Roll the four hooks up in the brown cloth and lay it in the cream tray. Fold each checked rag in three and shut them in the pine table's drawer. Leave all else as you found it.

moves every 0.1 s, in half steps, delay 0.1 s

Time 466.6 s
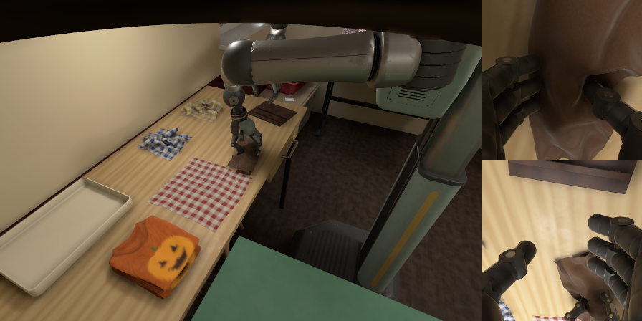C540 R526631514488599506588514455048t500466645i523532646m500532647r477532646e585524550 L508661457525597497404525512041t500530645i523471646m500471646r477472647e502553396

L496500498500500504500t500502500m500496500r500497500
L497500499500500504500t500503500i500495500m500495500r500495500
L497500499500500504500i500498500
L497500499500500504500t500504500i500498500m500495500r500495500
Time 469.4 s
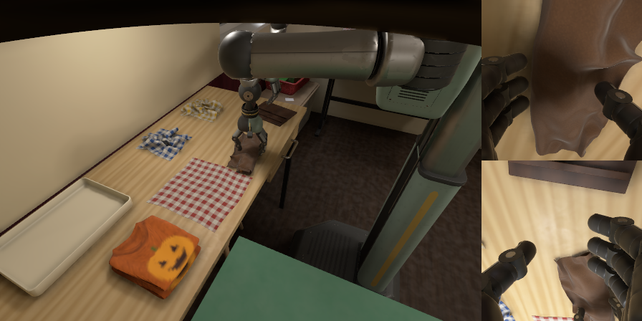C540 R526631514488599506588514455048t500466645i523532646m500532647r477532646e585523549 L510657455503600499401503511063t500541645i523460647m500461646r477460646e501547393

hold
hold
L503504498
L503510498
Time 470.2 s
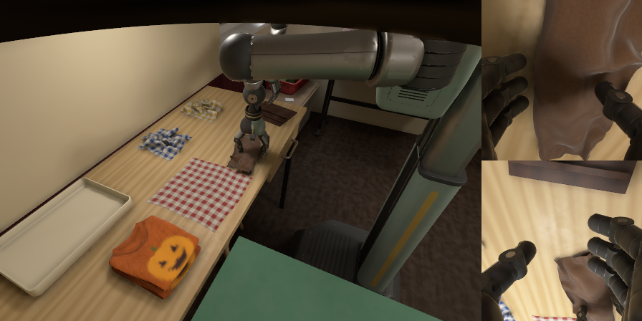C540 R526631514488599506588514455048t500466645i523532646m500532647r477532646e585523549 L511659455500600500401500512063t500541645i523460647m500460646r477460646e501549393

L502512499
L502510499502502499500
L502506499
L502504499
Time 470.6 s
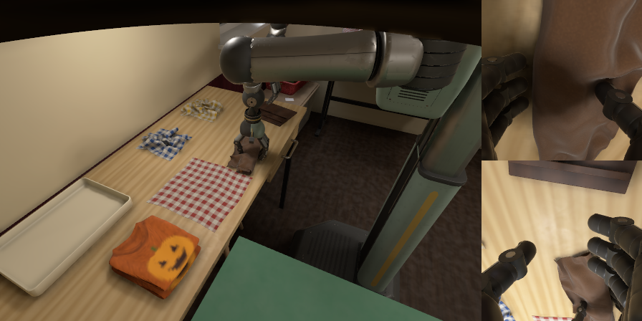C540 R526631514488599506588514455048t500466645i523532646m500532647r477532646e585523549 L511662455501600500401501514063t500541645i523460647m500460646r477460646e501551393

L502504499
hold
Lt500501500
hold
Lt500501501
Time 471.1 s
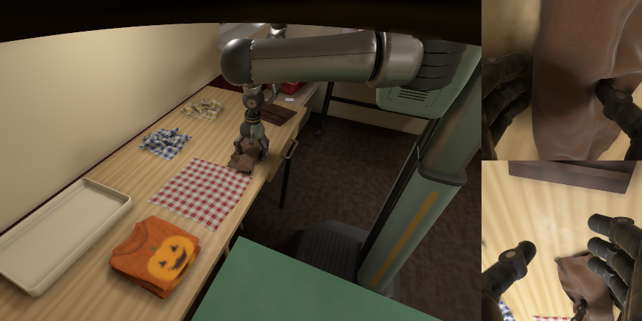C540 R526631514488599506588514455048t500466645i523532646m500532647r477532646e585523549 L511663455501600500401501514064t500542645i523460647m500460646r477460646e501551393

hold
Lt500499501i500501500m500501500r500501500
Lt500496500i500502500m500502500r500502500
Lt500494499i500503500m500503500r500503500
Lt500493499i500503500m500503500r500503500
Lt500493499i500504500m500504500r500504500
Lt500501500i500502500m500501500r500501500
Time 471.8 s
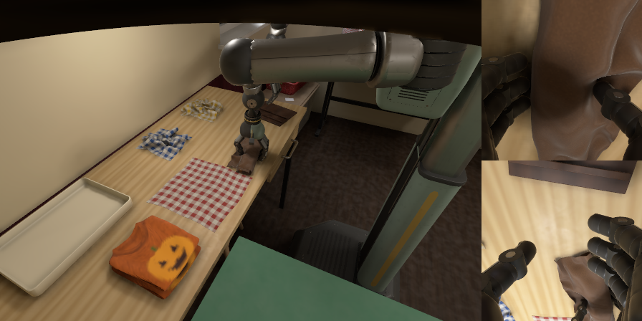C540 R526631514488599506588514455048t500466645i523532646m500532647r477532646e585523549 L511663455501600500401501514058t500538645i523461647m500462646r477462646e501551393

Lt500501500m500501500r500501500
Lt500499500m500501500r500501500
Lt500494500i500503500m500503500r500503500
Lt500492500i500504500
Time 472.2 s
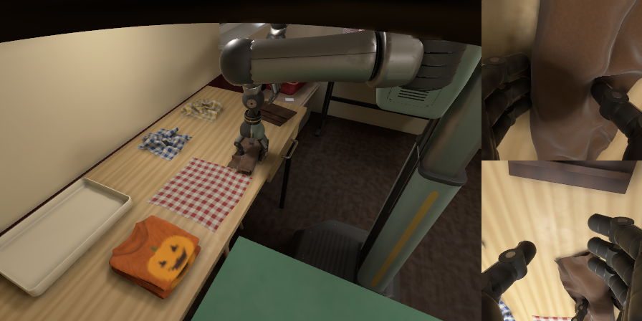C540 R526631514488599506588514455048t500466645i523532646m500532647r477532646e585523549 L511663455502600500401501514055t500537644i523462647m500464646r477464647e501551393

Lm500503500r500503500
Lt500494499i500504499m500504499r500504499
Lt500494499i500504500m500504500r500504500
Lt500494499i500504500m500504500r500504500
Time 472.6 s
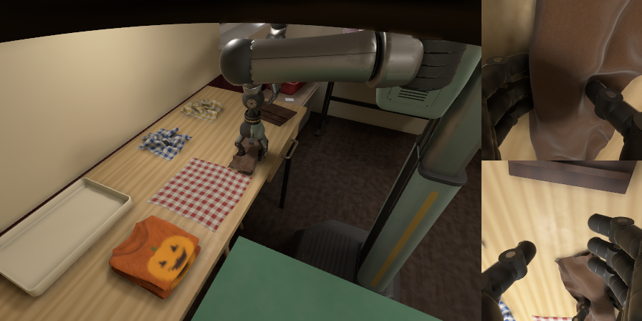C540 R526631514488599506588514455048t500466645i523532646m500532647r477532646e585523549 L511663455501600500401501514046t500531645i523465647m500467646r477467646e501551393

Lm500504500r500504500
Li500504500
Lt500495499m500504499r500504499
Lt500495499i500504499
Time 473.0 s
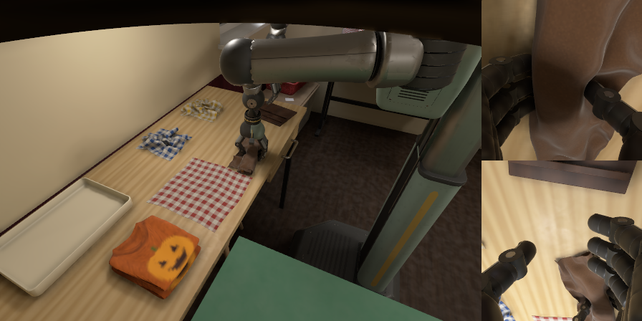C540 R526631514488599506588514455048t500466645i523532646m500532647r477532646e585523549 L511663455501600500401501514043t500529644i523467647m500469647r477469647e501551393

hold
Lr500503500
Lm500504500
hold
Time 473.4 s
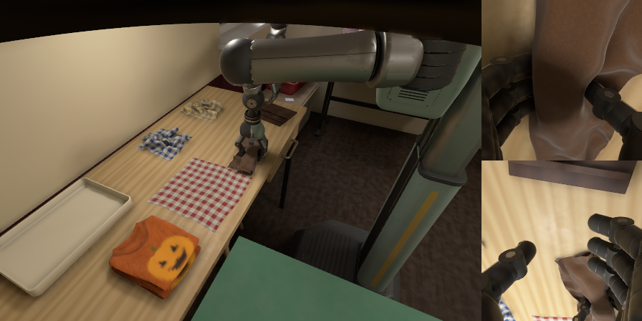C540 R526631514488599506588514455048t500466645i523532646m500532647r477532646e585523549 L511663455501600500401501514042t500529644i523468646m500469646r477470646e501551393

hold
Lt500494499
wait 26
L502498499
L502496499
hold
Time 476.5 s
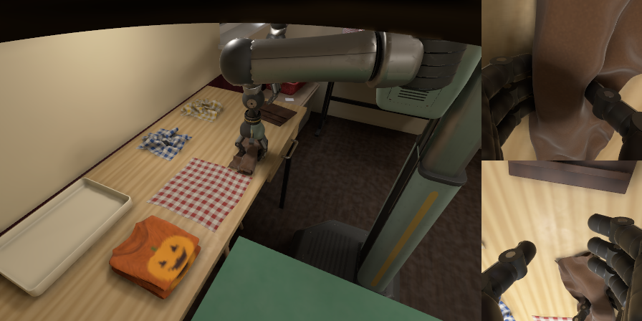C540 R526631514488599506588514455048t500466645i523532646m500532647r477532646e585523549 L511663455501600500401501514042t500529644i523468646m500469647r477470647e501551393

L501494497t500495500i500503500
L501494497t500495499
L502494499
L502492499t500495499i500503500
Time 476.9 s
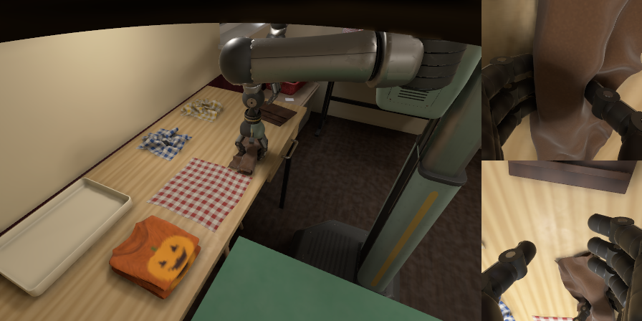C540 R526631514488599506588514455048t500466645i523532646m500532647r477532646e585523549 L511662454501600500401501514041t500529645i523468646m500470647r477471647e501551393

L502490499
L501490497t500495499i500503499m500504499r500503499
L501490497t500495499i500504499m500504499r500503499
L502490499r500503500
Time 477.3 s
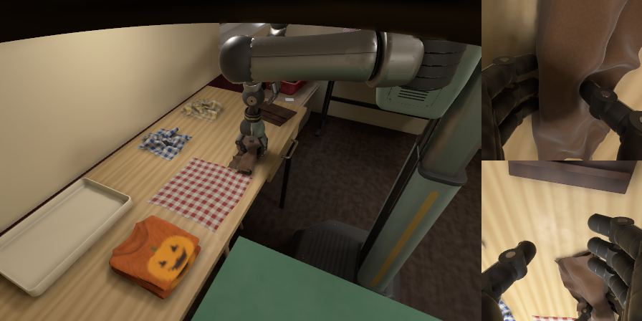C540 R526631514488599506588514455048t500466645i523532646m500532647r477532646e585523549 L511660455501600500401501514035t500525644i523471646m500472646r477473646e501550392

L502490499t500497500i500503500m500503500r500503500
L502490499t500497500m500503500
Li500502500m500503500r500502500
Lt500497500i500502500m500503500r500502500
